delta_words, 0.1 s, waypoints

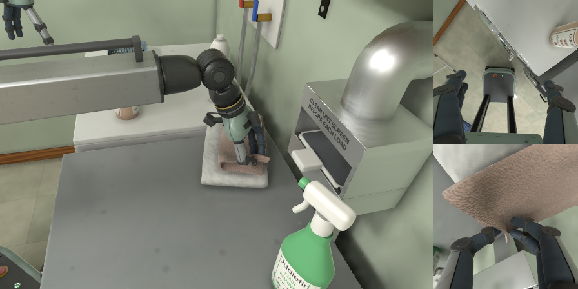R 111 485 530, 42 91 5, 33 -20 92, 13, tips 0 -14 143, 12 16 145, -12 15 145. L -475 345 806, 0 100 0, 86 0 -51, 126, tips 0 75 145, 12 -74 147, -12 -74 147. Camera 563, 3 65 76, 100 -5 0

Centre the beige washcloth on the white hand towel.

R away 4 tipaway 3 cw 4 close 5t500502500i500497499m500498499 L near 1 tipaway 0
